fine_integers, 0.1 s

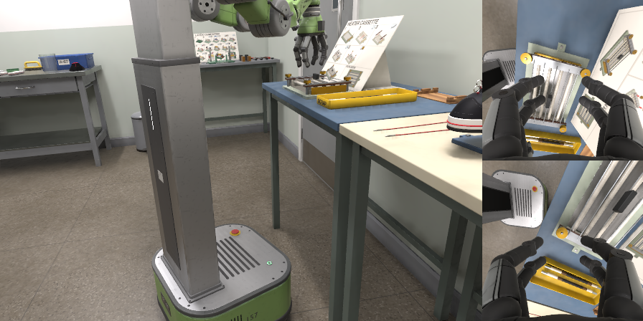R 405 -46 948, 0 0 -100, 99 15 0, 58, tips 19 -37 147, 18 36 147, -18 37 147, -18 -37 147. L 566 134 978, 2 -1 -100, 99 -13 2, 57, tips 19 37 147, 18 -36 146, -18 -37 147, -18 37 147. Base. Camera -446 -997 1055, 46 81 -35, 86 -51 -6
40493,-4590,94818,20418,23867,30,5753,1861,-3727,14690,1842,3626,14677,-1842,3692,14684,-1842,-3680,14664,56631,13351,97848,23416,20639,225,5744,1862,3698,14690,1842,-3646,14647,-1842,-3683,14685,-1842,3659,14651,0,0,0

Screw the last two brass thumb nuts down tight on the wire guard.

40659,-5927,96480,15013,27598,26,5912,1861,-3795,14690,1842,3730,14671,-1842,3815,14681,-1842,-3807,14660,51172,13997,99194,18888,24970,22,5893,1862,3762,14690,1842,-3724,14640,-1842,-3805,14683,-1842,3735,14644,0,3,1
